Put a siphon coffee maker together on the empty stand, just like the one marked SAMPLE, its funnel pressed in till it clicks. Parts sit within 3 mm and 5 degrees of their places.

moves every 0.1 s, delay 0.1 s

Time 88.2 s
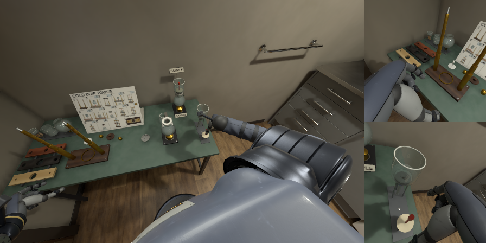C553 R543658362484598508544500590064t515493624i515601625m506544574r490540567l479539559e607596292 L371633272516576563597499477048t515497625i515410625m506456574r490460566l479461559e432625174 E467553

R494524502t500510500i500489500
R494524502t500509500i500488500
R496518501t500510500i500488500
R498510500t500510500i500489500
R499504500t500509500i500488500
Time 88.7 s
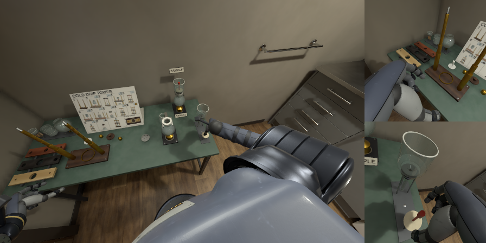C553 R540669363484598508544500590037t515511625i515580625m506544574r490540566l479539559e601604290 L371633272516576563597499477048t515497625i515410625m506456574r490460566l479461559e432625174 E467553

Rt500509500i500489500
Rt500509500i500494500
Rt500502500i500494500
Rt500503500i500494500
Rt500505500
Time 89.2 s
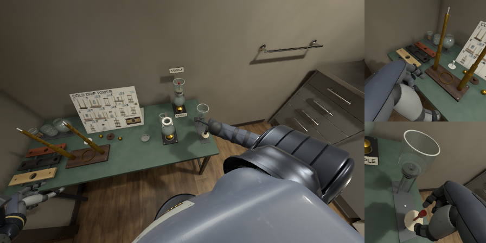C553 R540669363484598508544500590022t515520625i515568626m506544574r490540566l479539559e601604290 L371633272516576563597499477048t515497625i515410625m506456574r490460566l479461559e432625174 E467553

Ri500494500
Rt500506500i500494500
Rt500506500i500494500
Rt500506500i501494500
Rt500506500i501494500
